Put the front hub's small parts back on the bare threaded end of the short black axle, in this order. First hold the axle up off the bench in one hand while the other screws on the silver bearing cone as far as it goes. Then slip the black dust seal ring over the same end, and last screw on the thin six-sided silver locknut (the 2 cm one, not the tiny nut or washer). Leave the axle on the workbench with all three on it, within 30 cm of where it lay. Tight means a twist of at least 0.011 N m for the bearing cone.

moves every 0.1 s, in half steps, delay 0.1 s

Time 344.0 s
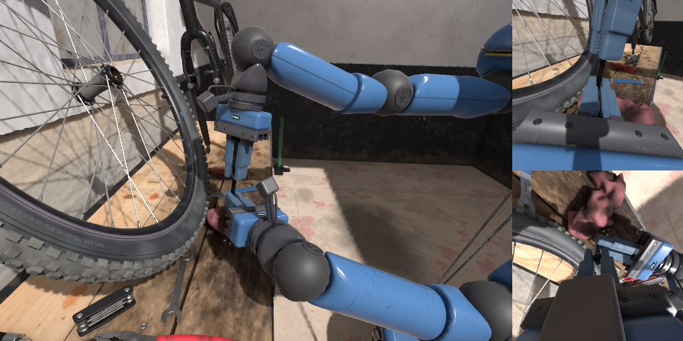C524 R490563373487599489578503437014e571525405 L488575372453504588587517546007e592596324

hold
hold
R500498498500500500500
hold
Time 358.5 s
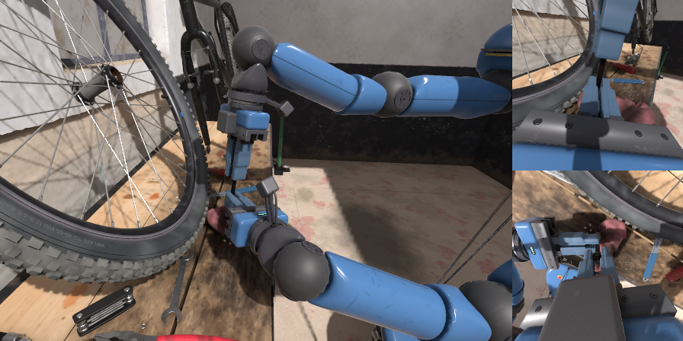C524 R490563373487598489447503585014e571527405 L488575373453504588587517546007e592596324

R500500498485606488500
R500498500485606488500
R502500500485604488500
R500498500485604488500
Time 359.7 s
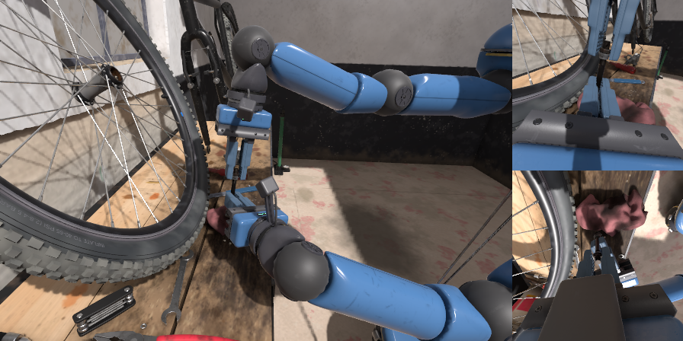C524 R490563373487599489596515522015e571526405 L488575373453504588587517546007e592596324

hold
hold
R500498500500500502510
R500498500500500502509
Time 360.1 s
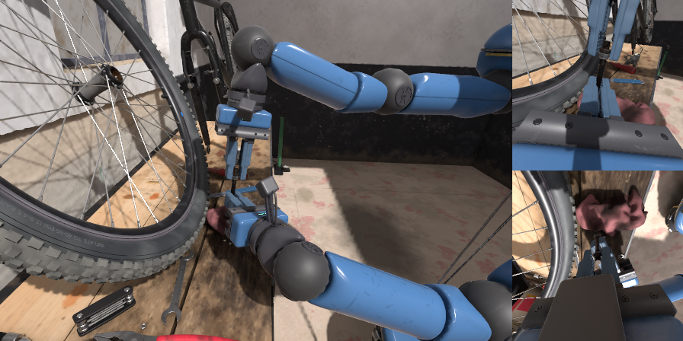C524 R490563373487599489596515522022e571525405 L488575373453504588587517546007e592596324

R502502500502492500500
R502500500507454505500
R500498500511414510500
R500500500515396512500
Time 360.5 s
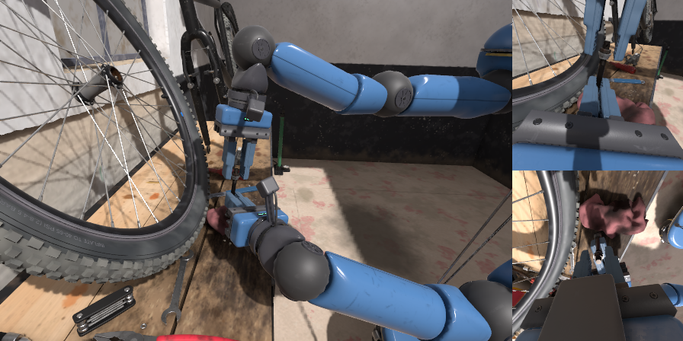C524 R490563373487598489588517545024e571526405 L488575373453504588587517546007e592596324

R502500500515394512500
R502500500515392512500
R500496502513400512500
R502490502509436507500
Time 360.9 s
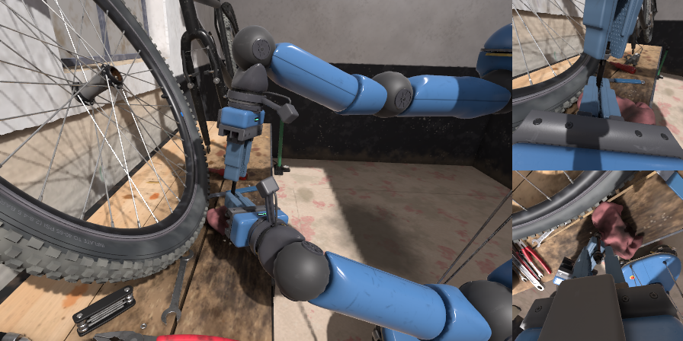C524 R490563373486598489527515595024e571527405 L488575373453504588587517546007e592596324

R504482503
R505474505500496502500
R505472511499498506505
R505480521500496512500
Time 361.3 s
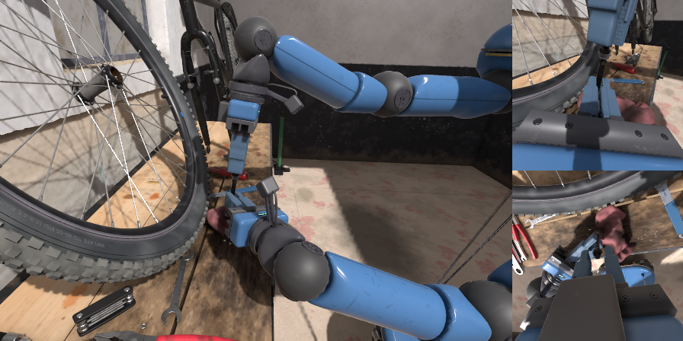C524 R490559374485598488507513599024e571526405 L488575373453504588587517546007e592596324

R504490531502492516500
R502504543501488522500
R503514553503486527500
R504522561506484527500
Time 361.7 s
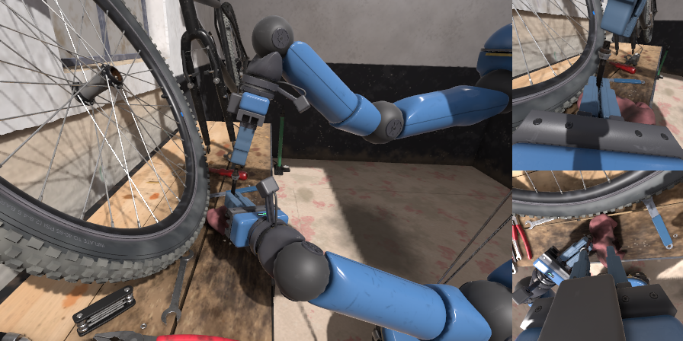C524 R491558382472595488498512599029e571543408 L488575373453504588587517546007e592596324

R503524567509482523500
R504530579513478520500
R505534585516476514500
R504534591517476510500
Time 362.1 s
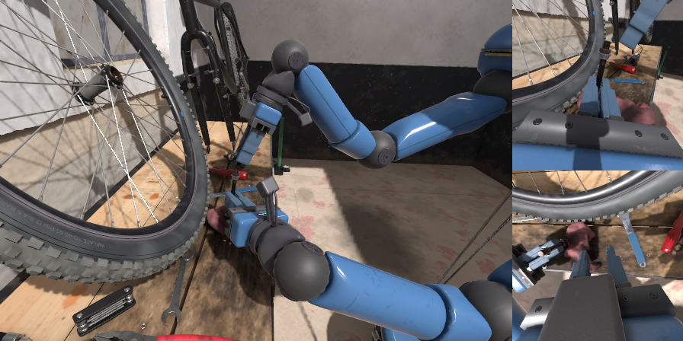C524 R492564397458590490481503598029e575562415 L488575373453504588587517546007e592596324

R502534593519474507500
R504536593520474503500
R504536593518474498500
R503536595519474496500
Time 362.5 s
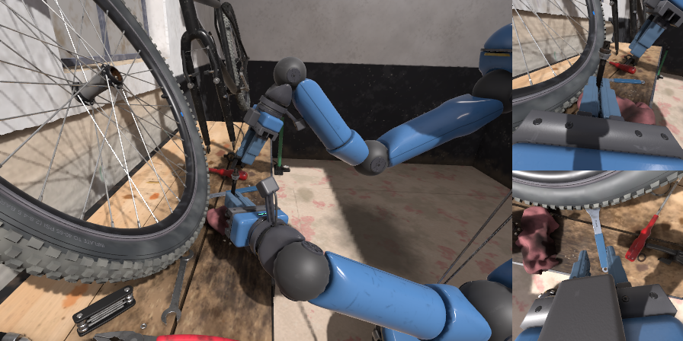C524 R493572418456590493463488592029e578572426 L488575373453504588587517546007e592596324

R503538595519476494500
R502538589517480492500
R499536581517484490500
R496536564515488490500
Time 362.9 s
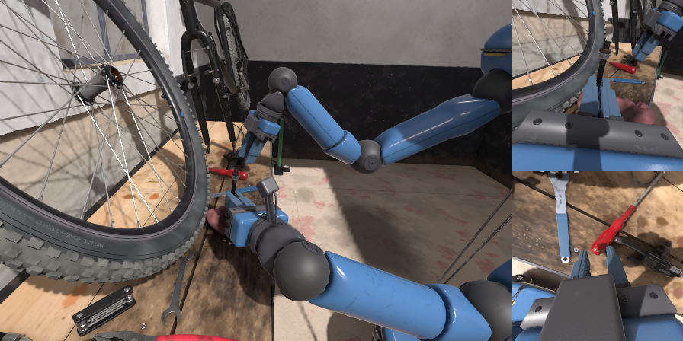C524 R493580438461592498447479582029e579575436 L488575373453504588587517546007e592596324

R494532546511492493500
R493526525504496497500
R492518511502498498500
R496508503
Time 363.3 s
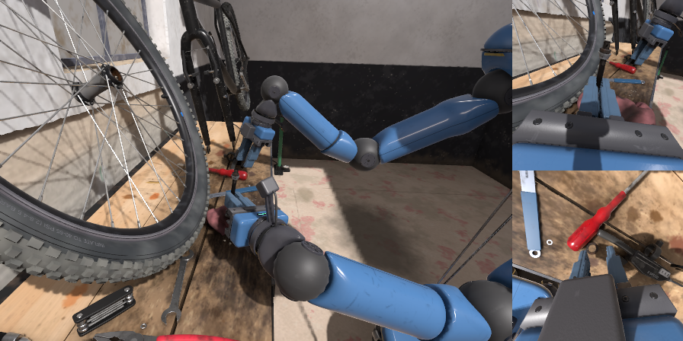C524 R491587447466594502441477578029e579575440 L488575373453504588587517546007e592596324

hold
hold
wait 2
R502504498499500494500
R502508498498500486500
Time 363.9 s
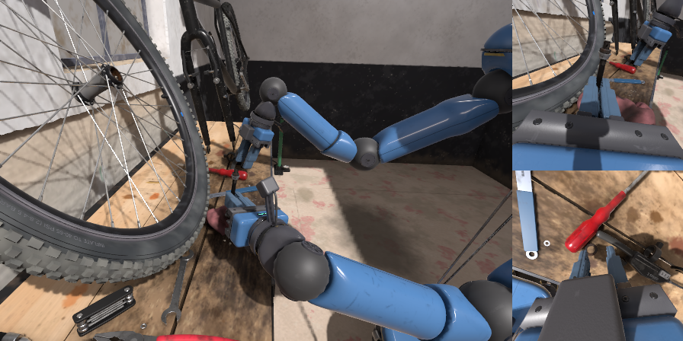C524 R491588447466594503441476577029e579575441 L488575373453504588587517546007e592596324

R504510501499500478500
R508514501498500471500
R508514499498500471500
R508514499498500471500
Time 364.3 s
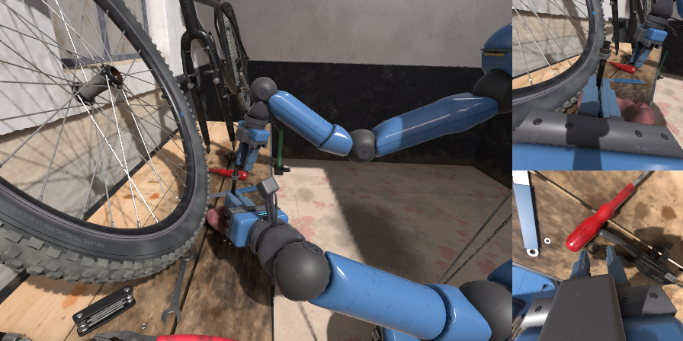C524 R492591447481598501438487577029e575567441 L488575373453504588587517546007e592596324

R506514499499500478500
R504512499498500484500
R502512498499500492500
R502512500
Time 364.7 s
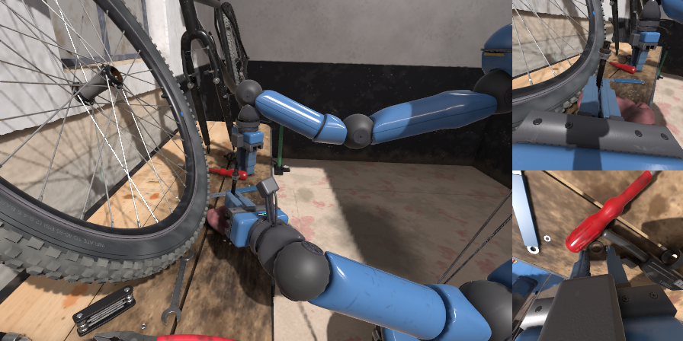C524 R493594447499600500437499578029e571557441 L488575373453504588587517546007e592596324

R502512500
R500508500500500500500
hold
hold
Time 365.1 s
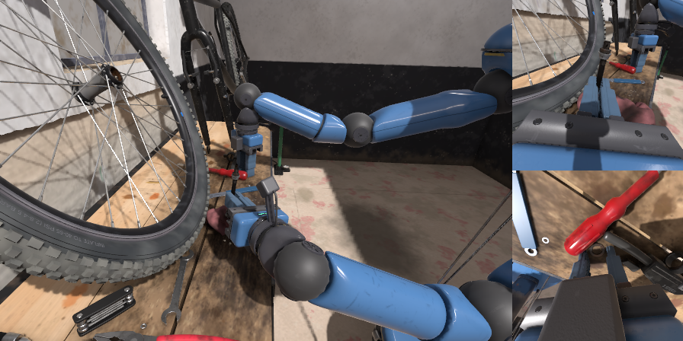C524 R493596447499600500437500578029e571557441 L488575373453504588587517546007e592596324

hold
R500504500500500500497
hold
hold
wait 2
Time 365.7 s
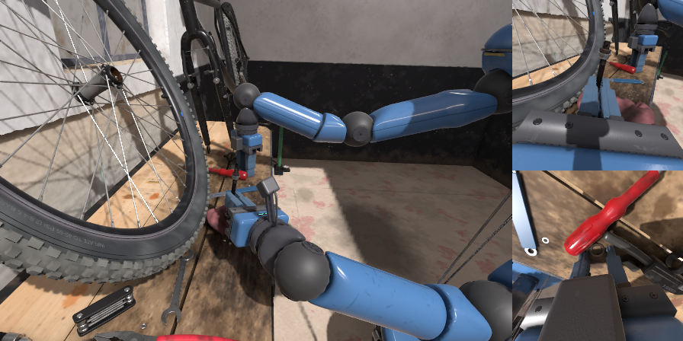C524 R493596447500600500437500578029e571556441 L488575373453504588587517546007e592596324

R500504500500500500497
hold
R500504500500500500497
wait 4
R500498502501500506500
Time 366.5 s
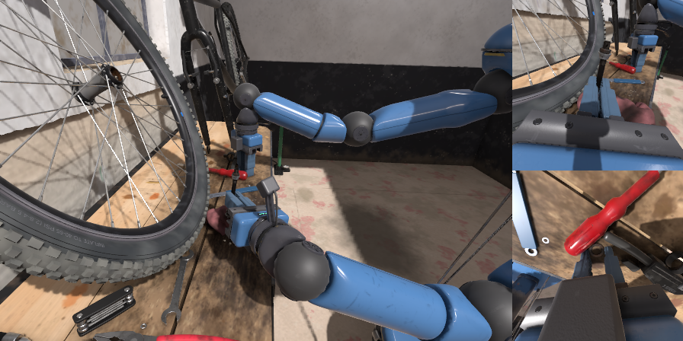C524 R493596447500600500437500578024e571556441 L488575373453504588587517546007e592596324

R500490502500500512500
R500480500501500520500
R500470498501500524500
R501466492501500526500
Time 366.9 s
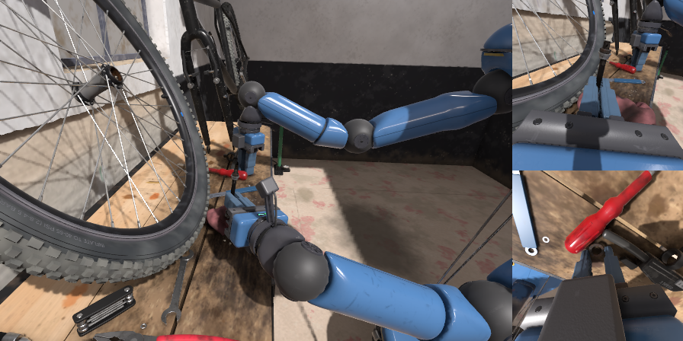C524 R493594447491600501437494578024e573563441 L488575373453504588587517546007e592596324

R502462482500500528500
R503460462498500528500
R501458444495500526500
R502458426491498521500
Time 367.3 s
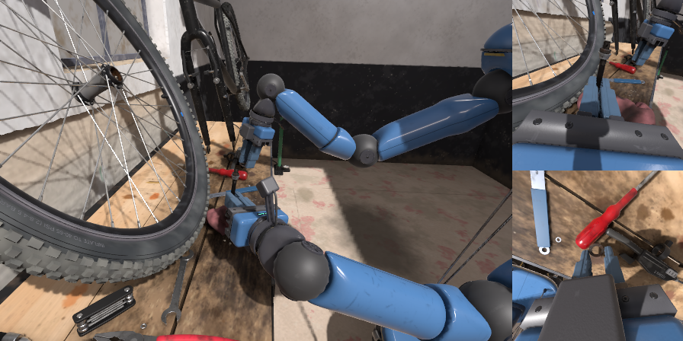C524 R493586442470596500440481578024e578573439 L488575373453504588587517546007e592596324

R504458412490498517500
R502456406490498513500
R503456404490498511500
R503454404489500509500
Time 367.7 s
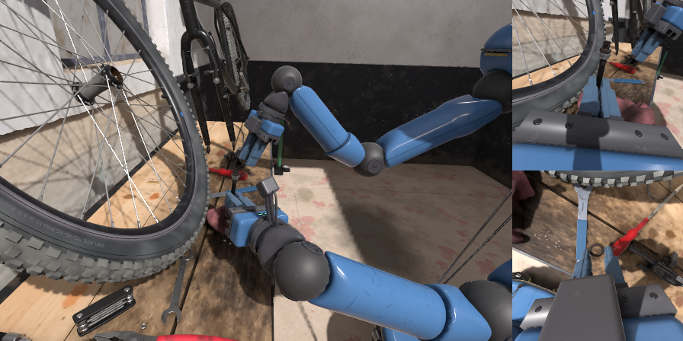C524 R494576424458590494442478578024e579575431 L488575373453504588587517546007e592596324

R501454405489500507500
R499452405491498505500
R498454407492498501500
R499454413495500495497
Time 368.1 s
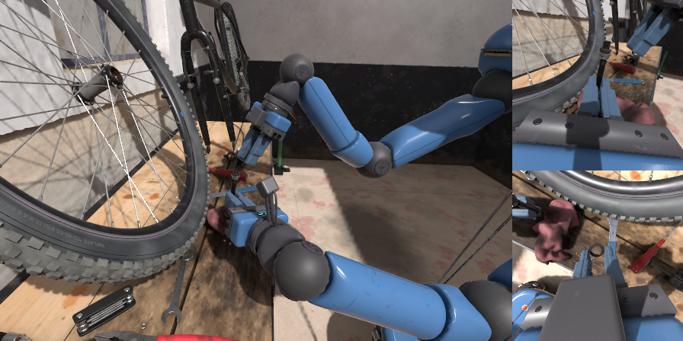C524 R494566403453587487442481579024e578571421 L488575373453504588587517546007e592596324

R498458421495500489500
R499464433498500484500
R499472445501500476500
R500478458504498472500
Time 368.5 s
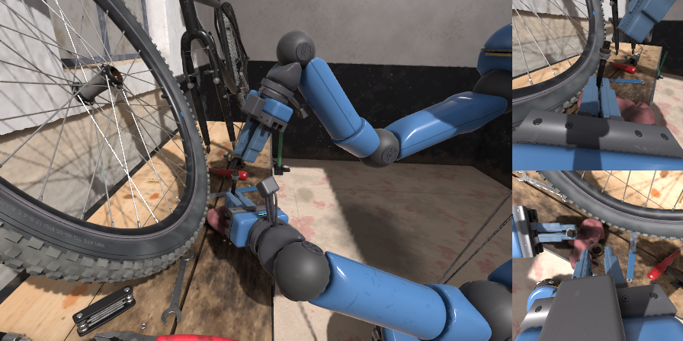C524 R493558385460590484441488580024e574558411 L488575373453504588587517546007e592596324

R498482467506498471500
R499492474505500474500
R501500480505500480500
R500510488502500486500
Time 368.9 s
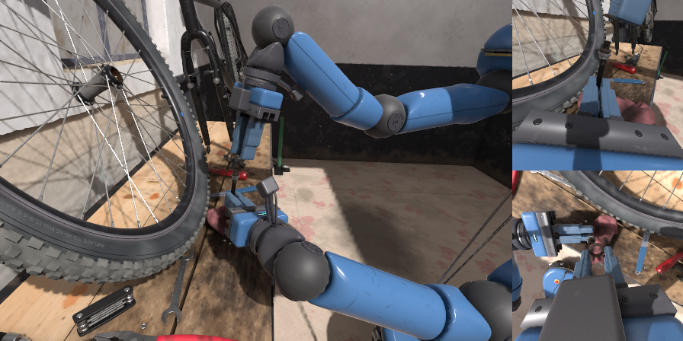C524 R493554377480597488439497579024e571537406 L488575373453504588587517546007e592596324

R499514492
R499516496500500498500
R498514498
hold
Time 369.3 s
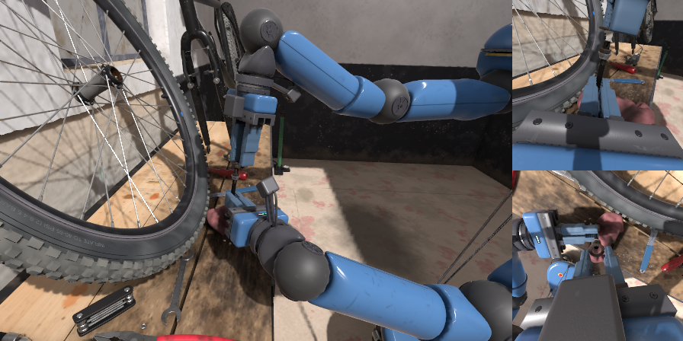C524 R493557375487598489439501579024e570530406 L488575373453504588587517546007e592596324

hold
hold
hold
R500504500
R500508500
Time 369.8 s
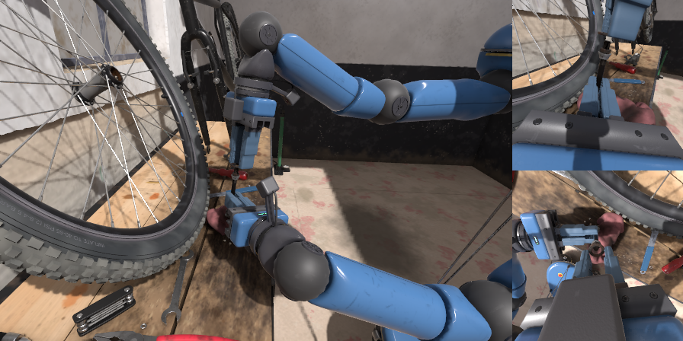C524 R492558375486598489439501579024e570531406 L488575373453504588587517546007e592596324

R500510498
R500510498
R500510498
R500510498
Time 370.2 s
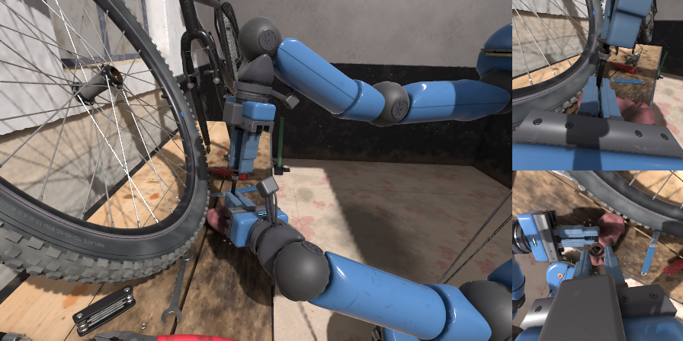C524 R492560375486598489439501579024e571532405 L488575373453504588587517546007e592596324

hold
hold
hold
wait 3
R502498500
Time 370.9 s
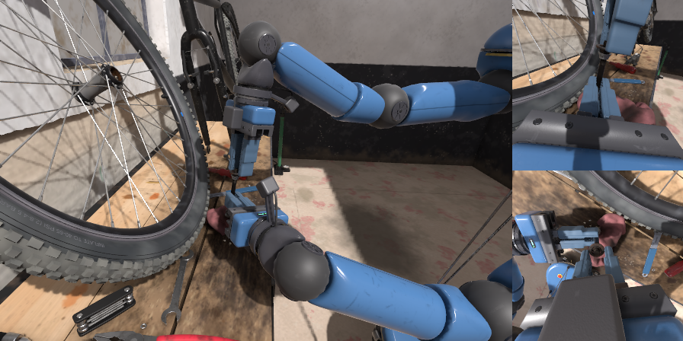C524 R492561375486598489439501579024e571533405 L488575373453504588587517546007e592596324

hold
hold
R500498500
R500498500500500500510
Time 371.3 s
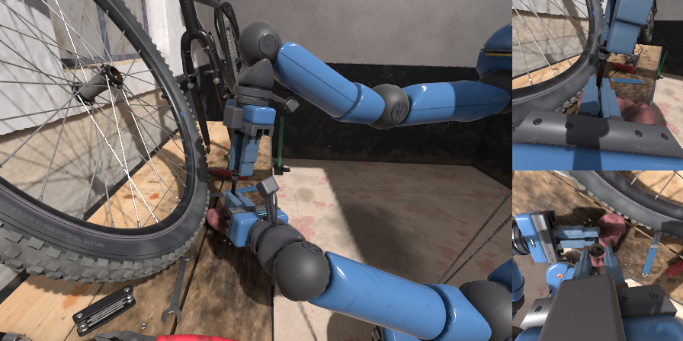C524 R492561375486598489439501579024e571533405 L488575373453504588587517546007e592596324

R500498500500500500507
hold
hold
hold
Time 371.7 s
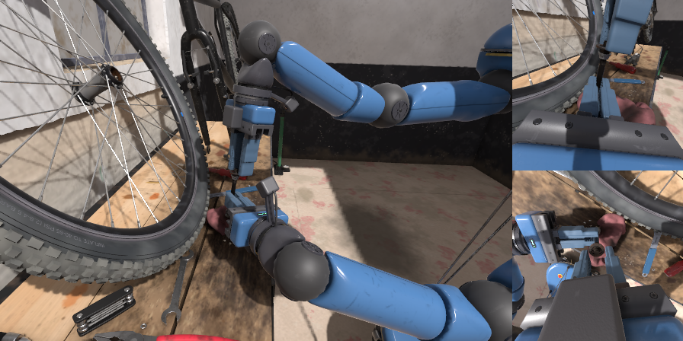C524 R492561375486598489439501579033e571533405 L488575373453504588587517546007e592596324

hold
R502498500
R502492502
R504482503
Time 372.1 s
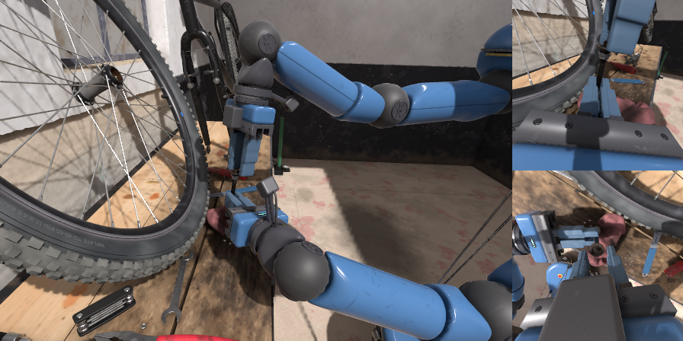C524 R492561375487598489439501579031e571533405 L488575373453504588587517546007e592596324

R506472503
R506468503 L500496498
R504470503 L502490486500496500500
R504478503 L506480473502494500500
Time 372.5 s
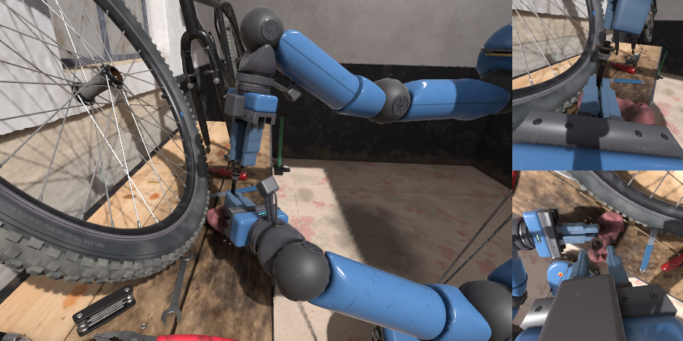C524 R493555375486598489439501579031e570530405 L488574372453504588587517546007e592596324

R504490501500502500500 L508468457502490500500
R503500496500504500494 L510458443502488502500
R506512487500508500500 L511452433502486502500
R509524477502516498500 L511450429504484503500
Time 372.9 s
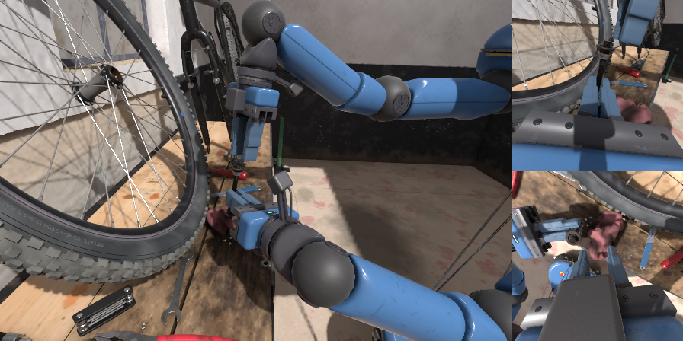C524 R494554375486598489441501581031e570529405 L490567362446502584583517553007e594597321

R514540468502524498500 L512446425504484503500
R517550460500528498500 L512446425502484502500
R518556454501532496500 L512446425502484502500
R518556454503534496500 L512446427504484503500
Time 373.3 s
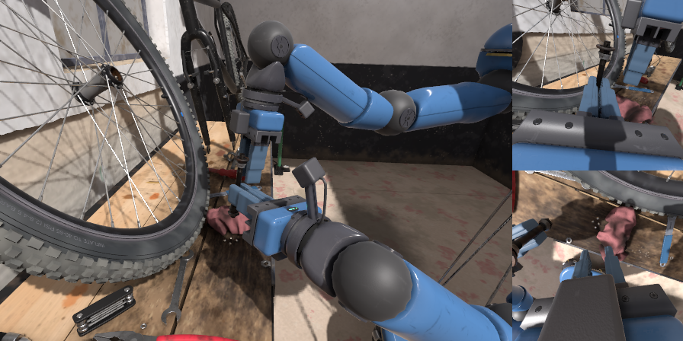C524 R497563367486599492457501590025e573535401 L492556345435500576575518563007e596598316

R520556452503534496500 L511450431504484503500
R521558450501534496500 L510456439502486502500
R521560450500532498500 L508464453502490502500
R520558452500530498500 L504474466500492502500
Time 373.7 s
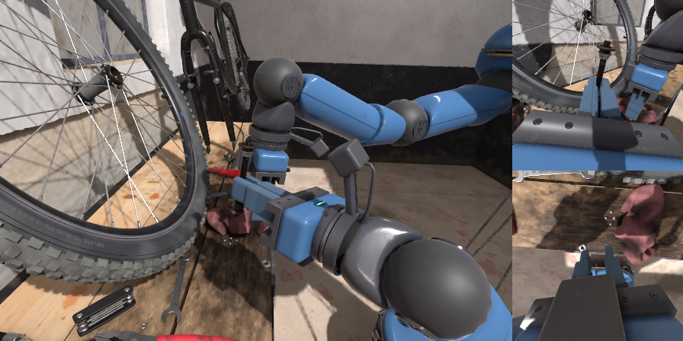C524 R501576357488599497482500598025e576539394 L495545330427498569567517572007e596597310

R515554462500524498500 L502486482500496500500
R512546471500516498500
R506536483500508498500
R503522494500504500500
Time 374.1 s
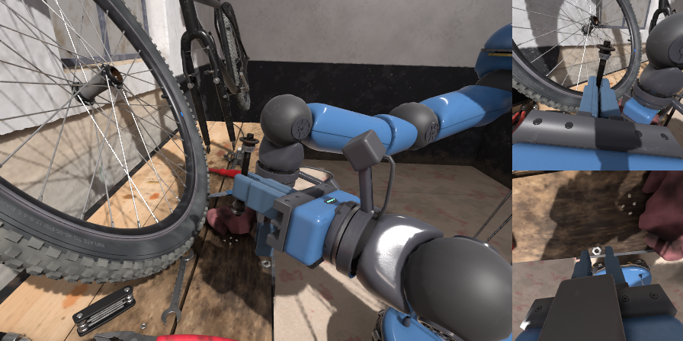C524 R504588349490599500498500600025e579540389 L495543327426498567566517573007e596596308

R500510500
hold
R500498500
hold
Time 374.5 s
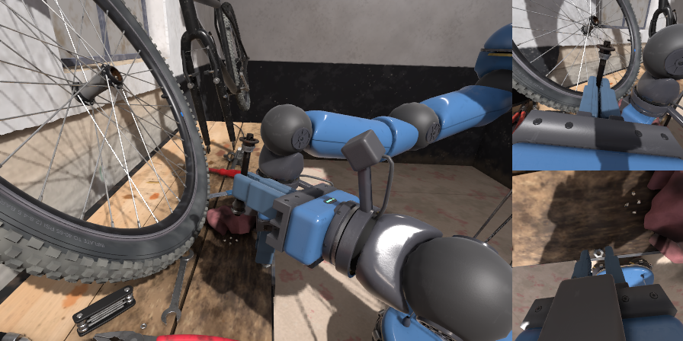C524 R504590348489599500499500600025e579540389 L495543327426498567566517573007e596596308

R500500500
R502508500
R502516500
R502522500
R500520500
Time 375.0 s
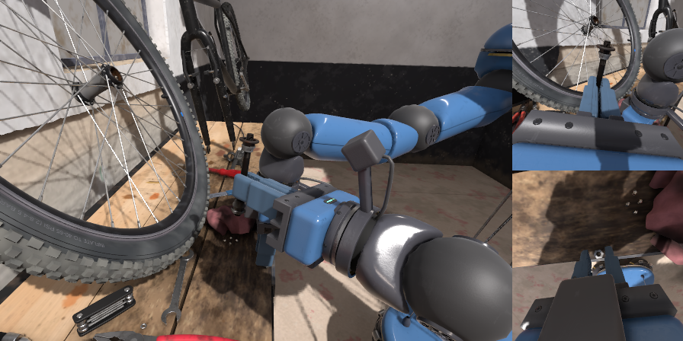C524 R504592348489599500499500600025e579541389 L495543327426498567566517573007e596596308

R500516500
R500508500
R502504500
hold
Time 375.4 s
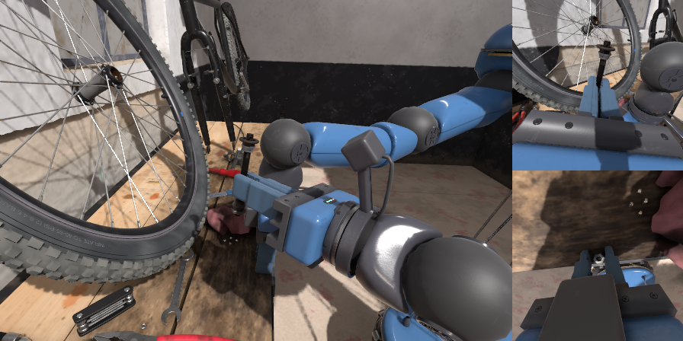C524 R504595348489599500499500600025e579542389 L495543327426498567566517573007e596596308

hold
R500502500500500500475
hold
hold
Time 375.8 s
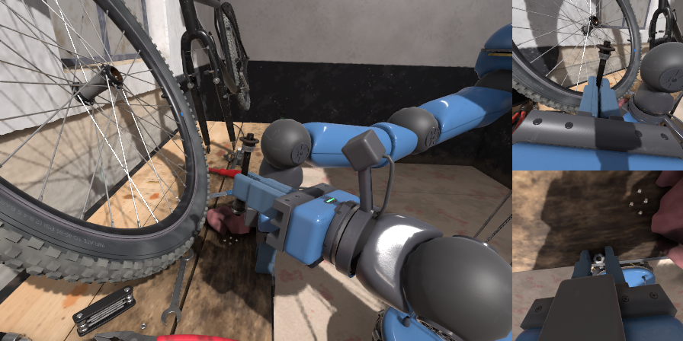C524 R504595348489599500499500600025e579542389 L495543327426498567566517573007e596596308

hold
hold
hold
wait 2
R502496500
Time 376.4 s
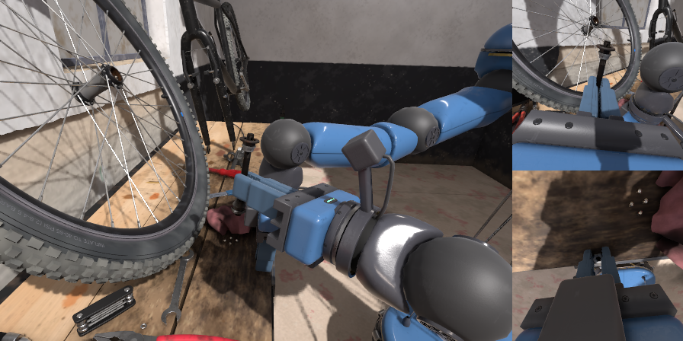C524 R504595348489599500499500600016e579542389 L495543327426498567566517573007e596596308

R500488500500498500500
R497476504500494502500
R497466510499488504500
R494462517501482508500
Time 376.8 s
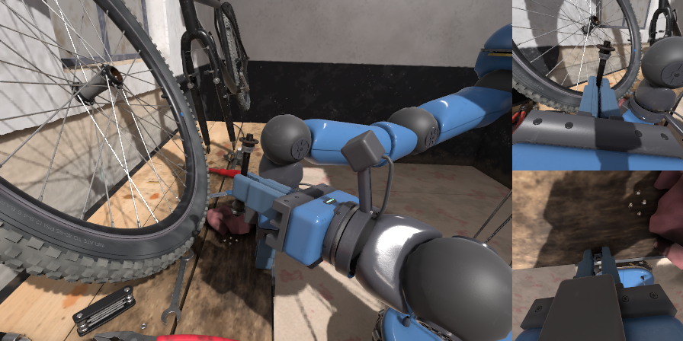C524 R504593348489599500497500600016e579543389 L495543327426498567566517573007e596596308

R491460523501476510500
R491458525501470510500
R490456527500466512500
R490456529500464512500
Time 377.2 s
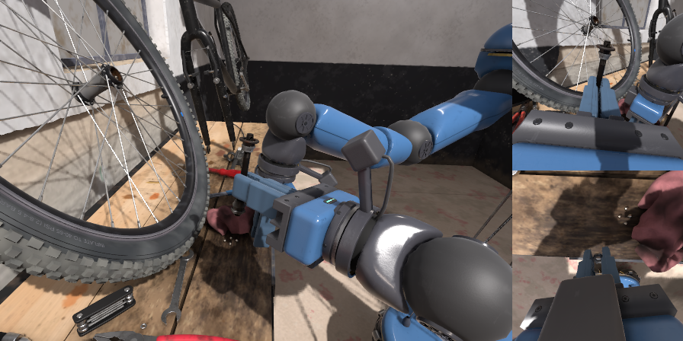C524 R502584353482598497479499598016e580550392 L495543327426498567566517573007e596596308

R488458529500466512500 L502500502
R488458527500466514500 L498506512500502500500
R488456527500466514500 L497516524500504500500
R486458526502466512500 L495526538498508500500
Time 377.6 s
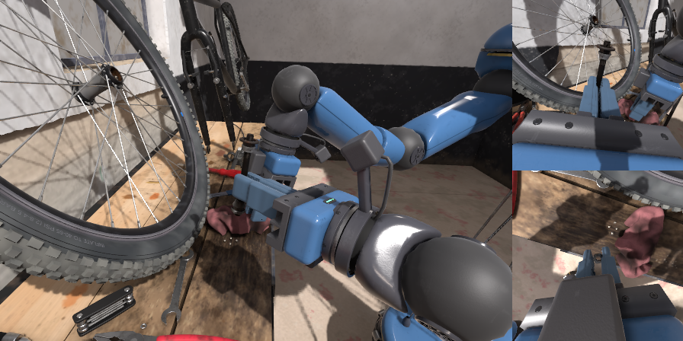C524 R500575359473596491454496589016e579555396 L495544328426498567566517573007e596596308

R486460526500466512500 L493532550498512500500
R486460526500466514500 L492538559498512498500
R487460524500466514500 L492542563498512498500
R485458524500466512500 L492542563498514498500
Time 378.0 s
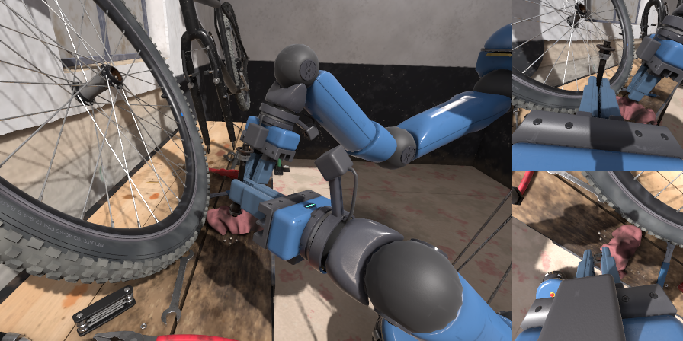C524 R497566365467593484433489574016e577555401 L493551338431499573572517568007e596598312

R485458522500464512500 L492542563498514500500
R487462522500466512500 L492542563498514500500
R487466520500468512500 L492544561498514498500
R487474519500472512500 L492544561498514498500
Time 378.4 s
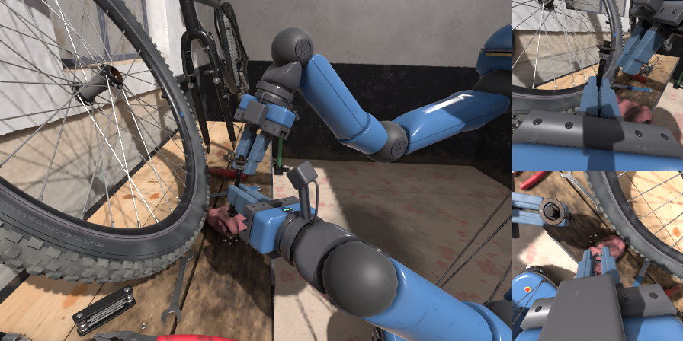C524 R493556370464589474416481551016e574552407 L491562354441501580579517558007e596598319

R490486513499480508500 L492542563498514498500
R493500507499488504500 L492538559498512498500
R496510501499492504500 L493534552498512500500
R498516500 L495528540498510500500
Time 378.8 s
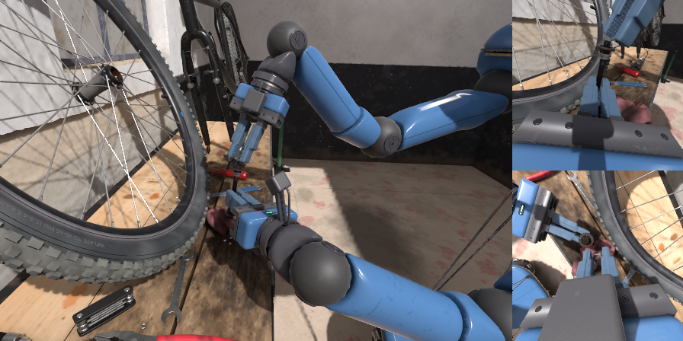C524 R491554373463588469411477540016e573552409 L489570366448503585584517551007e594597322

R500512500 L496520528
R500506500 L500508514500502500500
L501502504
hold
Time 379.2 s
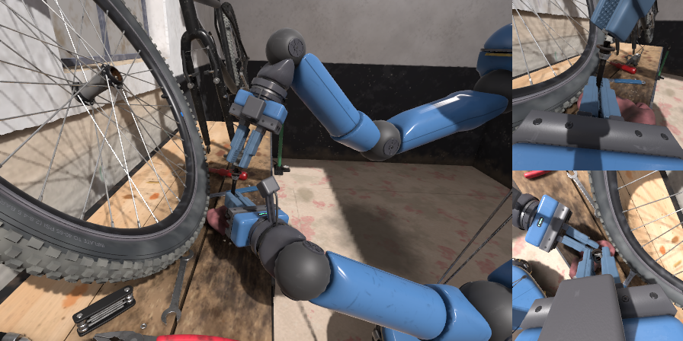C524 R491557373462587468411476538016e573554410 L488575373452503588587517546007e593596325

hold
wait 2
L500496498
hold
L500498498
